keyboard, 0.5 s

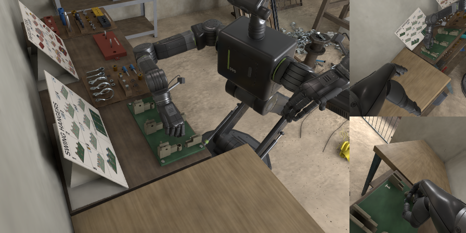R 16 821 722, -2 100 -5, 58 -2 -81, 3, tips 18 33 106, 19 58 108, 7 45 66, -10 41 59, -22 41 54. L 382 550 582, 0 100 0, 98 0 22, 96, tips 15 12 123, 21 -106 124, 4 -106 125, -13 -107 122, -28 -104 102. Base. Camera 861, 2 71 71, 100 -2 0

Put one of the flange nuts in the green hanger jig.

R> d5 r5 s20 k2 e19 j1 x3
